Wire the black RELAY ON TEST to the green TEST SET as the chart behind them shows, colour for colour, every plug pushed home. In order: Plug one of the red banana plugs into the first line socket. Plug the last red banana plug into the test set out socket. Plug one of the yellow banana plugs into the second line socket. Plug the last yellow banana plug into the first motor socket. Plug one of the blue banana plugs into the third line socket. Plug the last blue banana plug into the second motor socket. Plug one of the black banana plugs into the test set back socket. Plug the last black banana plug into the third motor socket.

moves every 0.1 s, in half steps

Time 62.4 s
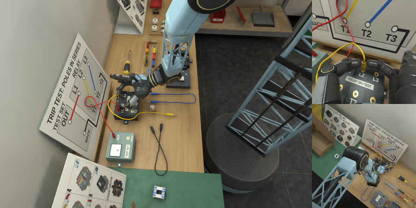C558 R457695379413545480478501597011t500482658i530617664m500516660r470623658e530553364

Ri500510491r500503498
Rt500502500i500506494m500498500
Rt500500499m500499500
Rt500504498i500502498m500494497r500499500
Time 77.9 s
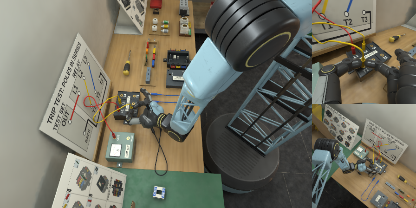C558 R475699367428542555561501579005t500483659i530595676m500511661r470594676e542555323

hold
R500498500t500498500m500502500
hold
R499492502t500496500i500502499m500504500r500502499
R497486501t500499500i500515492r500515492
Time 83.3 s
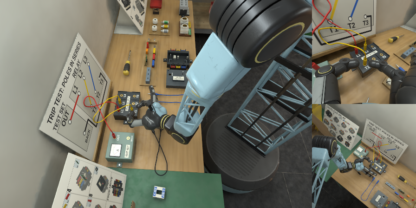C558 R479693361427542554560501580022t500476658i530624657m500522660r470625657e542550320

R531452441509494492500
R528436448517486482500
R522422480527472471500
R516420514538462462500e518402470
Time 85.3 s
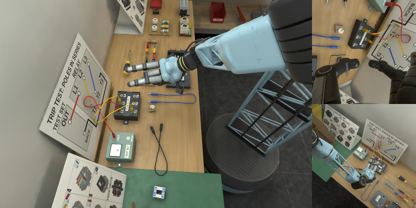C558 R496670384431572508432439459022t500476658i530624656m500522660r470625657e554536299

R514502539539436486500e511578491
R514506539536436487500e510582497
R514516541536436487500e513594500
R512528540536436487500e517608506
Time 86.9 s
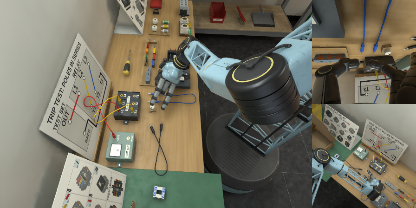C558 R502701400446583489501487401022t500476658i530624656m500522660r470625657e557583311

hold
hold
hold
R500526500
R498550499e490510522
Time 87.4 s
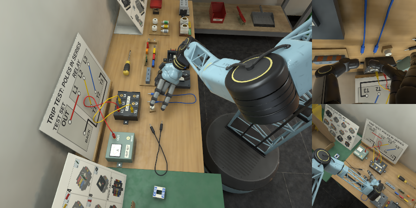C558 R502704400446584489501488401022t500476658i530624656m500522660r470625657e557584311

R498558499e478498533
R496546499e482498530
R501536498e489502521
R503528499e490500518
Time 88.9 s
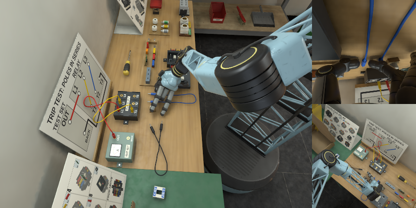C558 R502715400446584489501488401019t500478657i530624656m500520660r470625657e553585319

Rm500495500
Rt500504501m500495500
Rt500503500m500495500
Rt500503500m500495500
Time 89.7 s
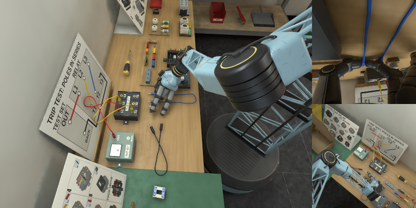C558 R502715400446583489501487401006t500483658i530624656m500512661r470625657e553584319

Rt500502498i500498503m500494496r500495505
R500498500i500497503m500495497
R500494500t500504498i500495505m500494497
R500486500i500492506m500493497r500497503
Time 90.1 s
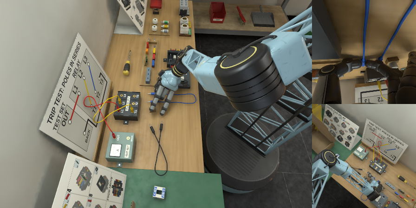C558 R502714400446583489501487401005t500483658i530621660m500512660r470620661e553584319

R500476500t500505498i500492506m500492496r500496503
R498454499i500493505r500495504
R498428499t500506497i500492505m500491495r500496503
R494398498500506500500t500507497i500492505m500490495r500499501
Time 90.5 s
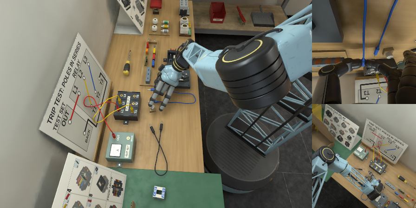C558 R501703400446583489501488401005t500483658i530611667m500512660r470612667e551578317

R491380501500514500500t500507496i500492505m500489494e493412459
R484372503498526499500m500488493e499404453
R483372507497536497500t500508496m500487493e496386461
R481374513492546497500t500508495i500501500m500486492r500501499e504390457
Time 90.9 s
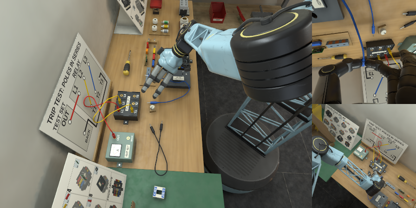C558 R498677401445584499481486403005t500483658i530605671m500512661r470613667e550558308

R485378518488554498500t500509495r500501499e522420448
R490380518484558499500m500485491e531442447
R496378518477560501500t500510494m500484490r500499500e524442460
R502382520472560501500r500497502e521452469
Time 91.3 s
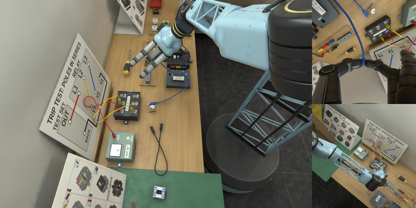C558 R497652405447584509444473422005t500483658i530607670m500512661r470613667e554543299

R506382521472554501500t500511494m500483490r500496503e518464477
R508384515472546501500m500482489r500495503e517468476
R513384511475540500500
R513378511477538501500t500512493i500499500m500481488r500498501e502390507
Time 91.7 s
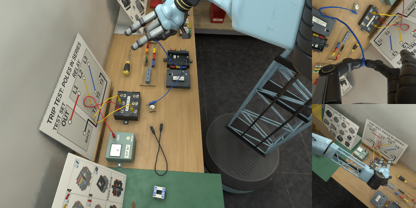C558 R499628407449585510423460450005t500483658i530607671m500512661r470607670e557532295

R514372513477536501500i500498501m500480487r500496502e504372514
R520370509477534501500t500513492i500497501r500495502e514366515
R520364505479532499500i500496502m500479486r500495503e525358515
R526370498484528497500e543368504
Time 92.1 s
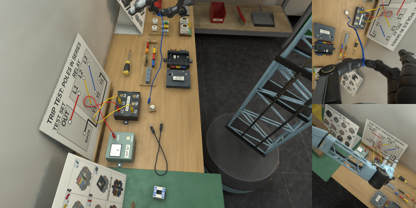C558 R503601409451587508414453477005t500483658i530603672m500512661r470603672e560505298

R532376492487524494500t500514491i500497502m500478485r500498502e555382493
R540402482491522490500e559412482
R546430477496520488500t500515490i500497501m500476484r500497501
R547464474499518483500
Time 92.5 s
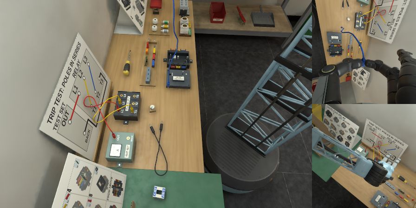C558 R512583406457590510410458494005t500483658i530599674m500512661r470600674e572486294

R547486474503516480500t500516490i500497501m500475483
R547502474508514475500t500516489i500498501m500474482r500497501
R549514472512514472500
R551532473513520467500t500517489i500497501r500497502e529570440
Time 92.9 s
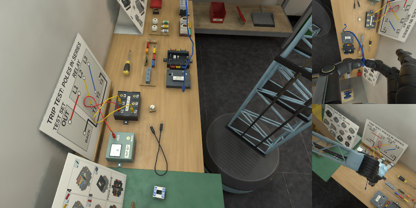C558 R523584400474595519404473503005t500483659i530597675m500511661r470597675e581487285

R554552472517526463500
R547574474517526462500
R539588473515522467500
R522594478506512477500
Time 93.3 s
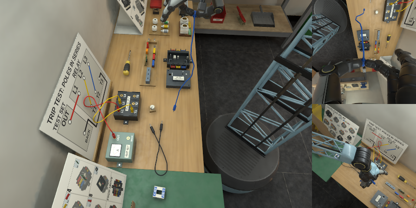C558 R533599395501595531402495518004t500484659i530595676m500512661r470596676e584507274

R506594483496502488500
R482594492485494499500e454524531
R462594500477494507500e435506548
R445592507470500515500e414496574
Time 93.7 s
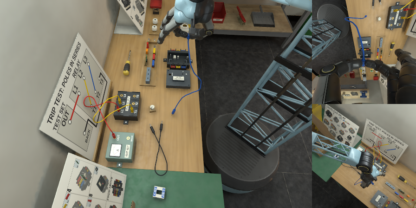C558 R528619393501598521401498516004t500484659i530595676m500512661r470595676e576515279

R434590509464510519500e403494592
R427588511461518523500e398498607
R421588509458524526500e399508618
R413586508457528528500e407512618
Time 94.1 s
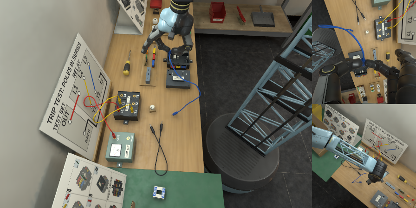C558 R513638394488599495406490531004t500484659i530595676m500512661r470595676e556515298

R406588508458530530500e414524623
R399588506457532534500e422534625
R396590503454534535500e429546628
R399594500454538535500e440560621
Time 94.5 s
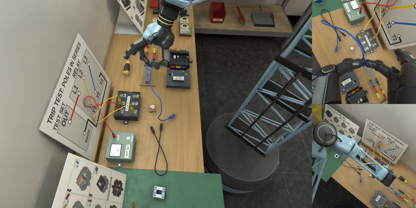C558 R491657394464589471418485556004t500484659i530595676m500512661r470595676e541523323

R402592496454542535500e453566615
R410592491456544536500e462574605
R417594489456546536500
R424582487461546535500
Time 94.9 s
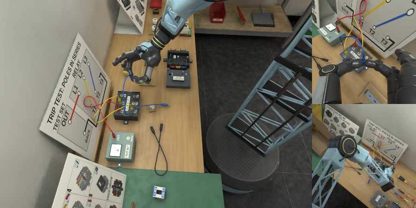C558 R472675392436567462442491581004t500484659i530595676m500512661r470595676e532537345

R434578488466544531500e490582566
R444560490474538527500e498572544
R455548491480532523500e501564534
R467536497488524517500e502546524
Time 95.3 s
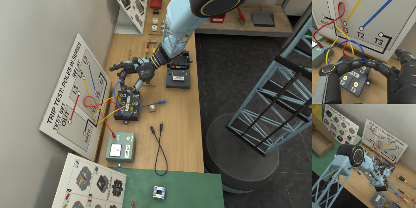C558 R461687390418549470465499594004t500484659i530595676m500512661r470595676e531551356

R479528499492516510500e503534516
R489516501e502522507
R496512499t500516489i500499501m500475482r500499500
Rt500513492i500497502m500479486r500498501
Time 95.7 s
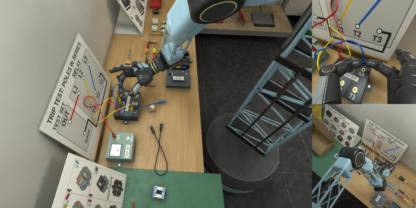C558 R459691390415546473469500595004t500484659i530595676m500512661r470595677e532557358

Rt500509494i500495503m500485490r500496501
Rt500508495i500497501m500487492
Ri500501500r500499500
Rr500502499
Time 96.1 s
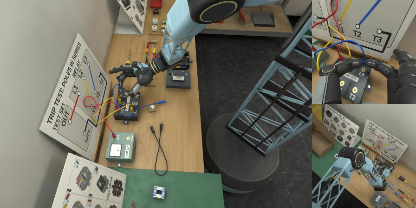C558 R459691390415546473470500595005t500484658i530592677m500512661r470592677e532557358

hold
hold
Ri500512494r500511495
Ri500515492r500515492
Ri500515491r500515492
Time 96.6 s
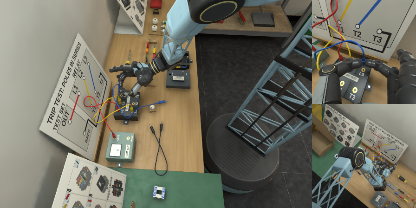C558 R459691390415546473470500595005t500484658i530602673m500512661r470601673e532557358

Ri500515490r500515491
Ri500514490r500514490
Ri500514490r500514489
Ri500511491r500512490
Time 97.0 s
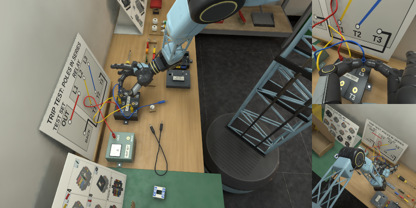C558 R459691390415546473470500595005t500484658i530620661m500512661r470619662e532557358

Rr500507494
hold
hold
R501506503501500496500t500504498i500498502m500494497r500498502
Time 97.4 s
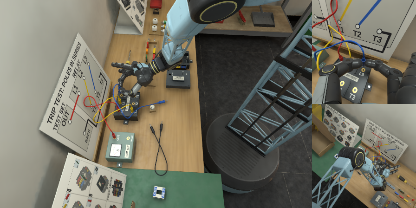C558 R459691390415546473470500595005t500484658i530626656m500512661r470625656e532557358

R501512503503500492500t500507496i500494505m500490494r500494505
R501516503503500492500t500509495i500492507m500486492r500493506
R501514503503502492500i500493506r500492506
R499514502502502494500i500492506r500492506
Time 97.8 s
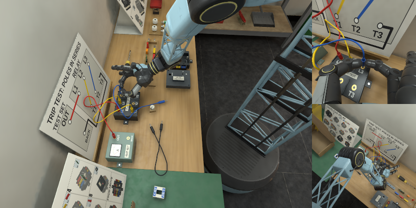C558 R460694391418551474470500595005t500484659i530618662m500512661r470618662e532557358

R498510499t500510495i500492506m500485491r500492506
R498514499t500509495i500492506m500486492r500492505
R500514500i500492505r500492505
R502516501i500492505m500486491r500492505
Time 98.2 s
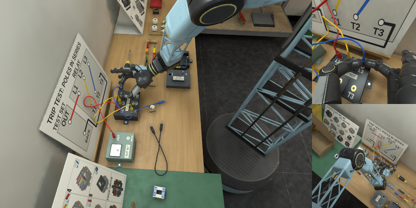C558 R459697391418551474470500595005t500484659i530608670m500512661r470608669e532559358

R502516501t500510494i500493504m500484490r500492505
R502514501t500512493i500493504m500482488r500492504
Rt500513492i500494503m500480486r500492504
Rt500515491i500495502m500477485r500493504
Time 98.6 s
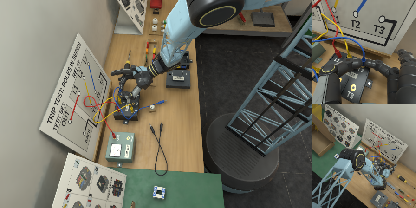C558 R459698391418551474470500595004t500484659i530600674m500512661r470598674e532560359

R500504500t500516490i500496502m500475483
Rt500518489i500496502m500473481
Ri500496502
Ri500497501
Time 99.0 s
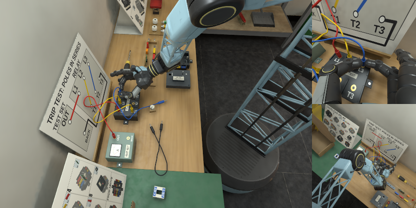C558 R459698391418551474470500595004t500484659i530595676m500512661r470595676e532560359

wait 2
R500502500t500511493m500482489
R500500500t500502499m500497499
Rt500499500m500501500
hold
R500498500t500498500m500502500
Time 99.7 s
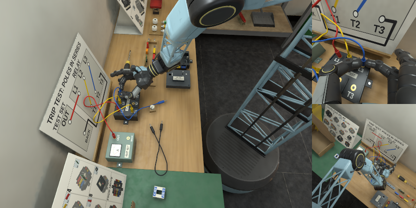C558 R459698391418551475470500595006t500483659i530594676m500513661r470595676e532560359

Rt500498500
R498494499t500496500m500504500
R498490499m500503500
R497486497t500498500i500506497m500503500r500505497
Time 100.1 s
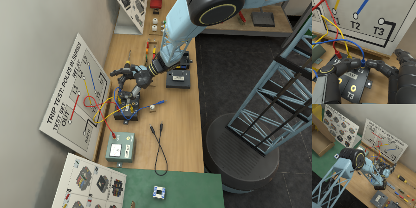C558 R459697391418551475470500596013t500480659i530594676m500516662r470595676e532559359

R495486496t500501499i500518490m500501499r500517491e500490487
R493490496i500520489m500500499r500522486
R495496496i500519488r500518488
R497498497t500502500i500514490r500514490
